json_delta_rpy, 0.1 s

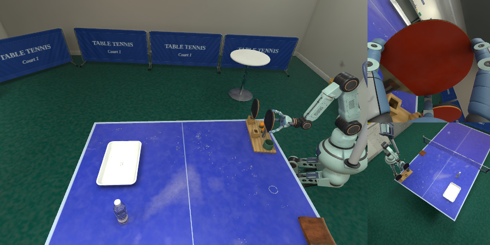R 480 257 260, 91 41 2, 34 -80 50, 142, tips 0 -86 144, 74 41 145, -74 41 145. Base. Camera 540 1552 1178, 33 -69 -65, -89 -45 3

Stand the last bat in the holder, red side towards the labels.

{"arm": {"position": {"x": 10.9, "y": -12.4, "z": -0.1}, "grip": 0.98}}
